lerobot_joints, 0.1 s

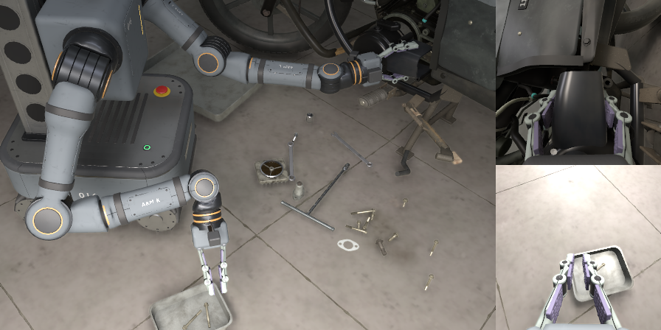R joints -23 37 125 -7 -97 -90, 350 -439 143, 17 -62 -77, -97 -26 0, 15. L joints 44 -14 48 -111 -25 19, 827 150 365, 95 27 12, 16 -14 -98, 69. Torso joints 22. Camera 441 -1080 1190, -3 70 -72, 100 5 1
{"right_j1.pos": -23.3, "right_j2.pos": 36.5, "right_j3.pos": 125.0, "right_j4.pos": -6.6, "right_j5.pos": -97.4, "right_j6.pos": -89.8, "right_grip.pos": 14, "left_j1.pos": 43.6, "left_j2.pos": -13.9, "left_j3.pos": 48.1, "left_j4.pos": -111.0, "left_j5.pos": -25.5, "left_j6.pos": 19.1, "left_grip.pos": 65, "t1.pos": 22.0}

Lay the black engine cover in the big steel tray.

{"right_j1.pos": -23.3, "right_j2.pos": 36.5, "right_j3.pos": 125.0, "right_j4.pos": -6.6, "right_j5.pos": -97.4, "right_j6.pos": -89.8, "right_grip.pos": 14, "left_j1.pos": 43.2, "left_j2.pos": -14.5, "left_j3.pos": 50.9, "left_j4.pos": -99.0, "left_j5.pos": -25.4, "left_j6.pos": 5.3, "left_grip.pos": 56, "t1.pos": 22.1}
